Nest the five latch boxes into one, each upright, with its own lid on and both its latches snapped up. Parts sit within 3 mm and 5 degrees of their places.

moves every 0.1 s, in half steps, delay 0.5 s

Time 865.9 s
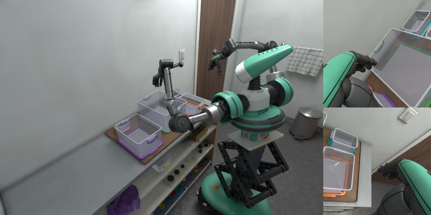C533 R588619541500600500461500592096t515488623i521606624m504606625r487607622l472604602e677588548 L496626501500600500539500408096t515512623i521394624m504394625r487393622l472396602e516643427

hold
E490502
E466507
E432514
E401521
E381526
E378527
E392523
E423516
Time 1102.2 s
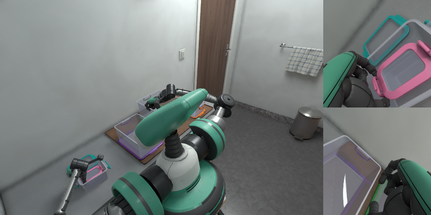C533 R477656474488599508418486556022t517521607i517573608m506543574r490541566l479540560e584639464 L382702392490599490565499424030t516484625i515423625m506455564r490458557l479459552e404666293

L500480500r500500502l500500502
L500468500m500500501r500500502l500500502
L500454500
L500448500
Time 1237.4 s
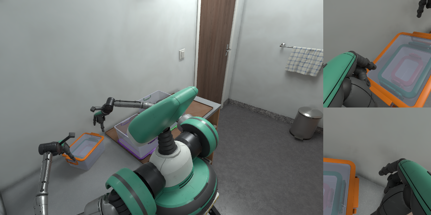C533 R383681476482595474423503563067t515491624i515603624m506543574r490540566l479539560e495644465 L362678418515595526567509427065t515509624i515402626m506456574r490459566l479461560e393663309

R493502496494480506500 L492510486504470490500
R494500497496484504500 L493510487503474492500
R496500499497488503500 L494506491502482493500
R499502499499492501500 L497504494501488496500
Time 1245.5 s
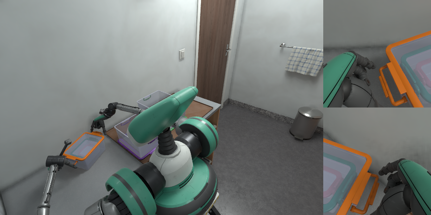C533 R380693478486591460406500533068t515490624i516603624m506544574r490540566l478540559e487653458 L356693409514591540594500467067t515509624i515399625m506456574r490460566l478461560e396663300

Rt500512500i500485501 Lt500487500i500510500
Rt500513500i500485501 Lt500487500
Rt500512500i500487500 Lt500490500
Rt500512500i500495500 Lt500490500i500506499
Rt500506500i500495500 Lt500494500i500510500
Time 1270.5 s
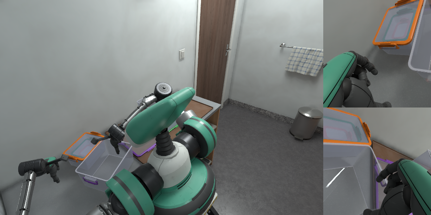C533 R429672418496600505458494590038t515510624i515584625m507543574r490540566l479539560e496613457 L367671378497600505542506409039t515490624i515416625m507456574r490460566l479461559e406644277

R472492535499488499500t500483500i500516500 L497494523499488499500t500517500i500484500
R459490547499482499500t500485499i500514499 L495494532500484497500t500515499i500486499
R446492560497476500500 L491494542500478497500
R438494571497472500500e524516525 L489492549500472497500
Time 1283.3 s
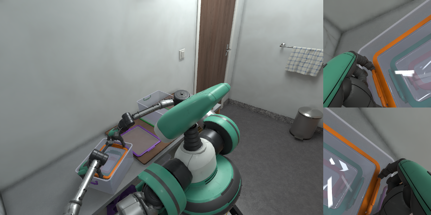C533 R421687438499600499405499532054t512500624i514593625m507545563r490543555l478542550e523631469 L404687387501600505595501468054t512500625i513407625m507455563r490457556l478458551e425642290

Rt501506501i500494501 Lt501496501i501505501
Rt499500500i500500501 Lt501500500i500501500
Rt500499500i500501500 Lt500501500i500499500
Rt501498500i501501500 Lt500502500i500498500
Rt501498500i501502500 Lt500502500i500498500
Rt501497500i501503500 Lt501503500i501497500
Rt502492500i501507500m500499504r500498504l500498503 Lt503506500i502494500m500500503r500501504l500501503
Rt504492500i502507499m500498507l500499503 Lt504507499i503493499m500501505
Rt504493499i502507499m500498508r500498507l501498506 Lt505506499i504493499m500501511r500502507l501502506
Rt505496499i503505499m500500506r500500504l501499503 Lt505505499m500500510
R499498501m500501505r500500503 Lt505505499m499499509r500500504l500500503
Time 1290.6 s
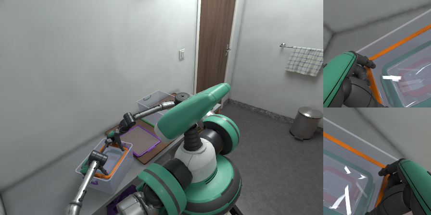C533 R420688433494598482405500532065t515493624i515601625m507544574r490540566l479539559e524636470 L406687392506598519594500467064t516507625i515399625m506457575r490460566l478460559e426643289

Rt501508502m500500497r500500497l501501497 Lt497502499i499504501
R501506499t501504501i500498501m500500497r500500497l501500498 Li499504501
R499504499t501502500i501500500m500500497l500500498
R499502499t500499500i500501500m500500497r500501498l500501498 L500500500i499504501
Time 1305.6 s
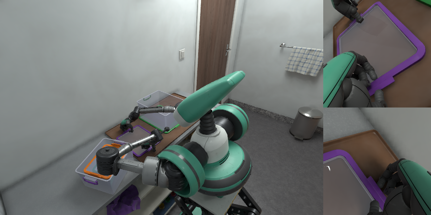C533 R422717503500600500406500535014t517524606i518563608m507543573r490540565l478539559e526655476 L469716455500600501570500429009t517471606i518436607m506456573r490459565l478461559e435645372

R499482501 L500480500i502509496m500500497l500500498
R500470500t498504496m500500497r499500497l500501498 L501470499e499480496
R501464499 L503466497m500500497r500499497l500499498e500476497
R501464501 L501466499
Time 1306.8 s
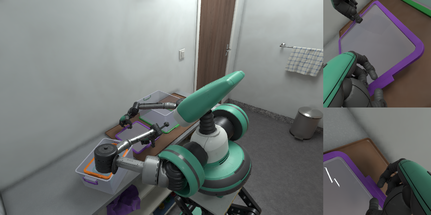C533 R422707503500600500406500535012t518526607i518563607m507544563r490541557l478541551e528650479 L469706455500600500570500429008t518469606i518436608m506456564r490458557l478459552e435639371

R500474500e501482504 L501476499
R500454500e504472504 L501456499
R501438501e504468504 L501438499t500496498
R501418501e504462501 L500420500
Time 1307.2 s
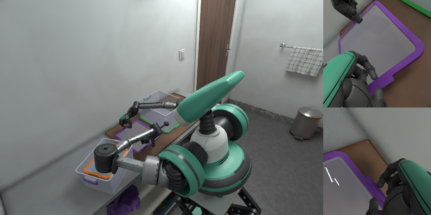C533 R422707503500600500406500535013t518526607i518563607m507545563r490543556l478541551e527650479 L469705455500600500570500429009t518469606i518436608m506455563r490457556l478458551e435639371

R501408499e500460497 L501410499
R501412499e497462494 L501414499
R500428500e496468490 L501428499
R500450500 L500450500
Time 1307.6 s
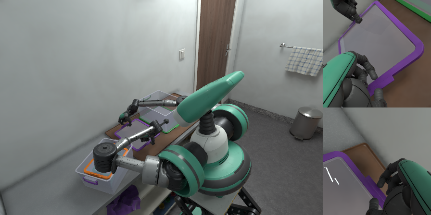C533 R421698503500600500406500535013t518526607i518563607m507545563r490543556l478541551e528645480 L469697455500600500570500429009t518469606i518436608m506455563r490457556l478458551e435636369

R500466500 L500468500
R500482500 L501484501
Rt496504496i501494498 L500494500
hold
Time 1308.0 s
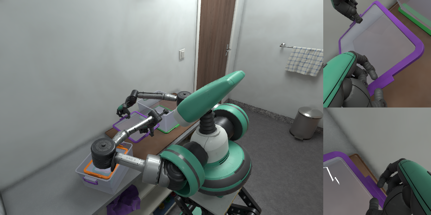C533 R422681503500600500406500535013t518526607i518563608m507545563r490543556l478541551e528637479 L469680455500600500570500429009t518469606i518436608m506455563r490457556l478458551e436628368

hold
hold
B498504500
R501498501 B494512500
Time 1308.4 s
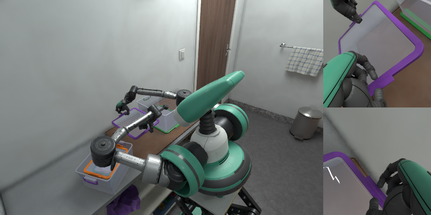C533 R422677503500600500406500535013t518526607i518563608m507545563r490543556l478541551e527635478 L469675455500600500570500429009t518469606i518436608m506455563r490457556l478458551e436627367

B489521500
Lt500496499i501509495 B485529500
B482536500
B479541499
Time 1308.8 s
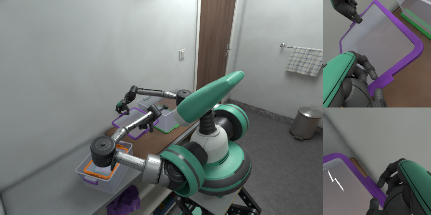C533 R421677503500600500406500535013t518527607i518563608m507545563r490543556l478541551e527635478 L469675455500600500570500429009t518469606i518436608m506455563r490457556l478458551e436627367

B477544499
B477545499
R501498499 B477546500
R500500500500498500500 B477544500
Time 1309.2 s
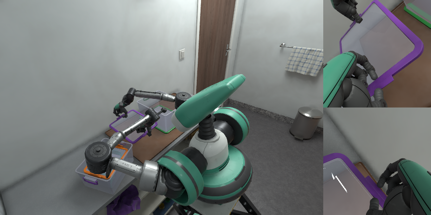C533 R418677490500600500406500535013t518527607i518563608m507545563r490543556l478541551e523635466 L465675443500600500570500429009t518470606i518436608m506455563r490457556l478458551e432627355

B479541499
B482536499
B485530500
B488522500
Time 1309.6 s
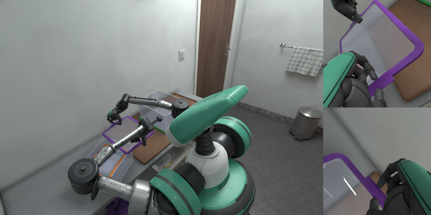C533 R412676470500600500406500535013t518527607i518563608m507545563r490543556l478541551e517635445 L459675422500600500570500429009t518470607i518437608m506455563r490457556l478458551e426627334

B493513500
hold
R504500507
hold
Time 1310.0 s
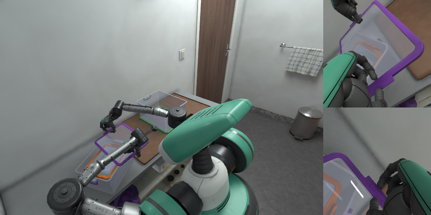C533 R406676453500600500406500535013t518527607i518563608m507545563r490543556l478541551e512636428 L454675405500600500570500429009t518470607i518437608m506455563r490457556l478458551e421627318

hold
hold
hold
hold
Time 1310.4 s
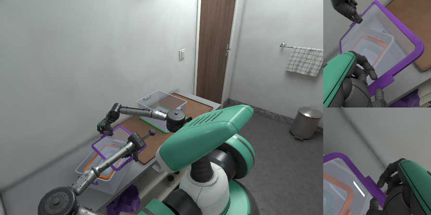C533 R405677449500600500406500535013t518527607i518563608m507545563r490543556l478541551e511636425 L453675402500600500570500429009t518470607i518437608m506455563r490457556l478458551e420627314

hold
R500498503500504500500 L496498496500504500500
R501496504500510500500 L487496487500510500500
R506494506500516500500 L476494476501518501500
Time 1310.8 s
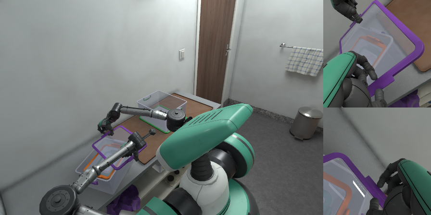C533 R405677449500600500406500535013t518527607i518563608m507545563r490543556l478541551e511636425 L453675402500600500570500429009t518470607i518437608m506455563r490457556l478458551e420627314

R510492507500524500500 L466494468500524503500
R514490509500532503500 L457492464500530503500
R518488510500536503500 L448492461500536503500
R523490509500538503500 L441492460500538503500
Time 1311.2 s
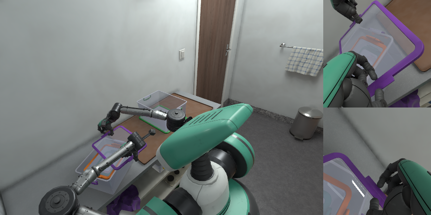C533 R405676450500600500408500538013t518527607i518563608m507545563r490543556l478541551e511635425 L451675401500600500568500427009t518470607i518437608m506455563r490457556l478458551e419627312

R523492506500538503500 L437494461500540503500
R523494503499538501500 L437496464501540504500e509520421
R524496502499538501500 L435498468501538504500e512512435
R525498497500538500500 L435498471500538503500
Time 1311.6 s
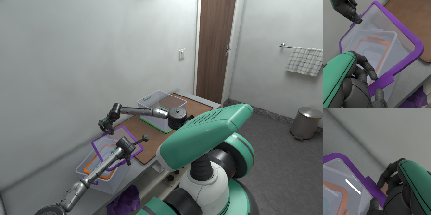C533 R408675451498600500418499557013t518527607i518563608m507545563r490543556l478541551e514633427 L443674394498600500551501414009t518470607i518437608m506455563r490457556l478458551e417631296

R527500493501540501500e506480497 L435498474500538503500
R527506490500540503500 L432504477501538504500
R527508488499538501500 L432508479501538504500
R528516483499538501500 L432514482500538503500
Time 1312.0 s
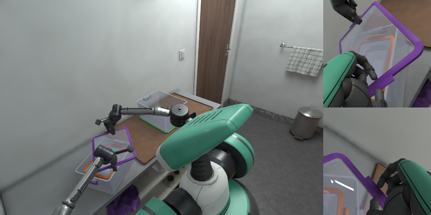C533 R412674452496600500437498577013t518526607i518563608m507545563r490543556l478541551e516630429 L430673387496600500525501403009t518470607i518436608m506455563r490457556l478458551e419635281

R527520482500538500500 L434518486500538503500
R524522482500534500500 L441518491501534504500
R520520483500528500500 L449516491501528504500
R516514487499522501500 L463512494500520503500
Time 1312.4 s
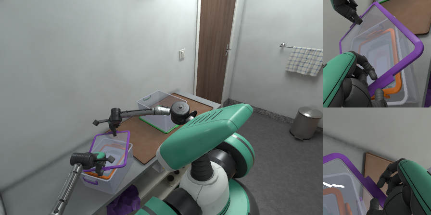C533 R418675449494600501461497592013t518526607i518563608m507545563r490543556l478541551e517627429 L416674382494600501497501400009t518470607i518436608m506455563r490457556l478458551e420638275

R513508493500514500500 L476508495499512501500
L486504497500506500500
R504502501499502499500 L493500496501502501500
R503500503
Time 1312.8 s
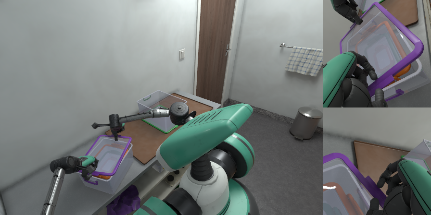C533 R422679445493600502484496599013t518526607i518563608m507545563r490543556l478541551e516628427 L404678381493600502472500404009t518470607i518436608m506455563r490457556l478458551e419640277

hold
L497498497
hold
hold
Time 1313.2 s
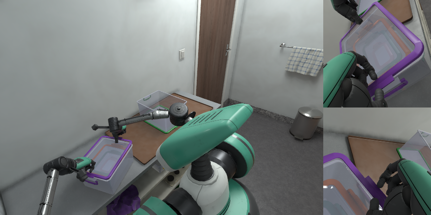C533 R423680444492600502491497600013t518526607i518563608m507545563r490543556l478541551e515628427 L401679381493600503466500406009t518470607i518436608m506455563r490457556l478458551e418641279

R507500504501502501500e507494504 L497500500501502501500
R511500506504504504500e511492509 L496500501501504504500
Re510494507 L496500501501502504500
hold
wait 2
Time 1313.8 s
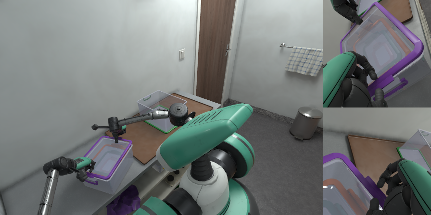C533 R423681444492600502491497600013t518526607i518563608m507545563r490543556l478541551e515628427 L401679381493600503465500406009t518470607i518436608m506455563r490457556l478458551e418641279

hold
R503504506 L497504497
R503508506 L497510497
R503512506 L497514497
R504512504 L497512497
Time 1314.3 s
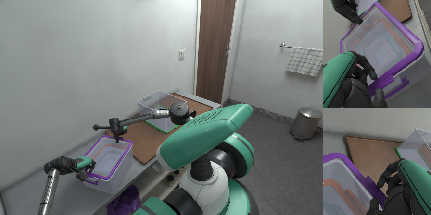C533 R424681444491599504493495600013t518526607i518563608m507545563r490543556l478541551e516627428 L401679381491600503464500407009t518470607i518436608m506455563r490457556l478458551e418641279

R504510504499502499500 L497510497500500500500
R503508503 L497508497
R501506504 L496508496
R501506504 L496506496
hold
